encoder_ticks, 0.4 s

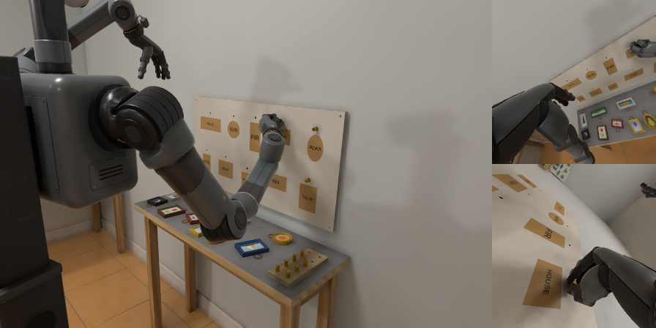R joints 23 17 -5 83 -56 15 4, 744 -204 421, 98 -20 9, 15 92 36, 0, tips 17 40 122, 24 56 124, 6 56 123, -14 43 56. L joints 85 77 -39 103 -96 98 -136, 496 171 587, 1 0 -100, -100 0 -1, 96, tips 17 13 122, 29 -106 123, 6 -107 125, -18 -107 121. Torso joints 688. Base. Camera -380 -667 596, 85 46 -26, 48 -88 2
2309,2246,1995,2989,1410,2217,2097,0,17,40,122,24,56,124,6,56,123,-14,43,56,3018,2926,1607,3221,960,3168,506,96,17,13,122,29,-106,123,6,-107,125,-18,-107,121,688,0,0,2048

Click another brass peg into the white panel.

2302,2254,1988,3008,1408,2208,2105,4,17,37,122,24,57,125,6,58,124,-14,43,56,3018,2925,1607,3220,960,3168,505,96,17,13,122,29,-106,123,6,-107,125,-18,-107,121,688,0,0,2048
